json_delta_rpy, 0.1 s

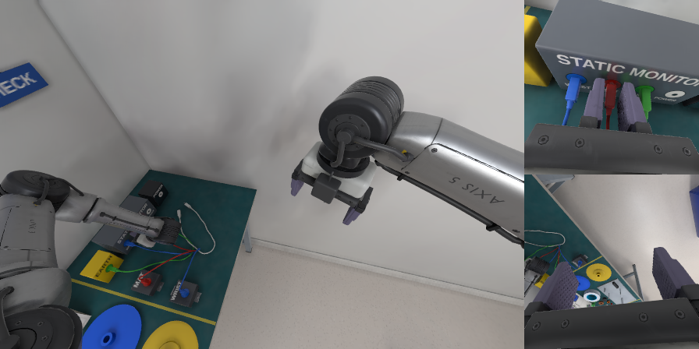R 445 62 453, 0 0 -100, 0 -100 0, 94. L 189 601 61, -35 83 -44, 92 39 0, 20. Base. Camera 223 45 749, 53 37 -76, 58 -82 0

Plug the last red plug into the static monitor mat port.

{"left": {"position": {"x": 0.6, "y": -0.4, "z": 0.4}, "rotation": {"roll": -1.4, "pitch": -0.4, "yaw": 0.0}}}
